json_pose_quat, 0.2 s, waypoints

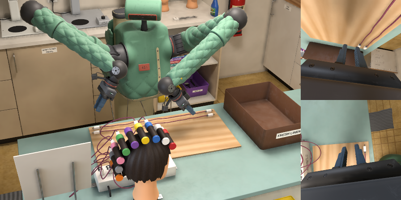R 537 -454 161, 3 -54 -84, -100 2 -5, 23. L 659 -10 99, 10 63 -77, -99 15 0, 23. Base. Camera 2145 -910 1210, -78 35 -52, 41 91 0
{"right": {"position": [0.537, -0.454, 0.161], "rotation": [0.183, 0.667, -0.690, 0.214], "gripper": 0.023}, "left": {"position": [0.659, -0.010, 0.099], "rotation": [0.257, -0.613, 0.714, 0.221], "gripper": 0.023}, "base": [0.000, 0.000, 0.000]}

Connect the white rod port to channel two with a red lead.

{"right": {"position": [0.532, -0.443, 0.122], "rotation": [0.223, 0.626, -0.720, 0.198]}, "left": {"position": [0.630, 0.036, 0.093], "rotation": [0.253, -0.621, 0.711, 0.214]}, "base": [0.000, 0.000, -0.001]}
